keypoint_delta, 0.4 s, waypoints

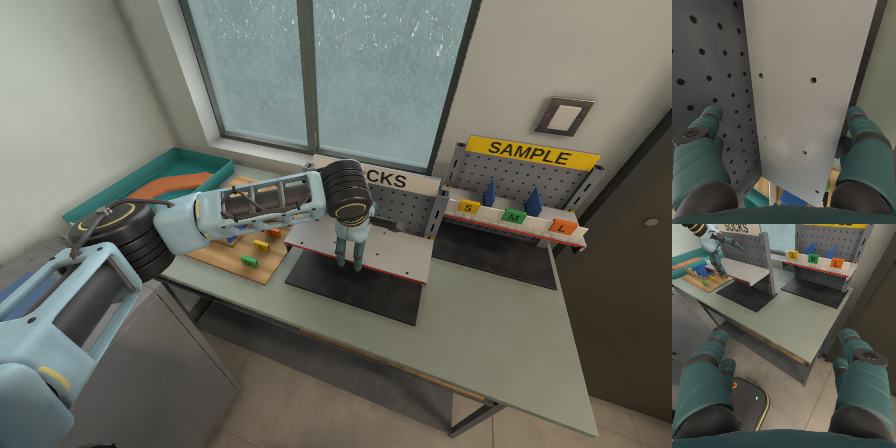R 419 346 -30, -24 47 85, 97 5 25, 112, tips 19 -66 131, 19 66 131, -19 66 131, -19 -66 131. L 50 435 420, 17 88 45, -31 48 -82, 112, tips 19 71 129, 19 -71 128, -19 -77 125, -19 72 128. Base. Head 11 44. Camera 613, 0 69 72, 100 0 0

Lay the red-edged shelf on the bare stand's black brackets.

R500500501 L489471471509497526502482508t500493503i500508503m500499499r500492503
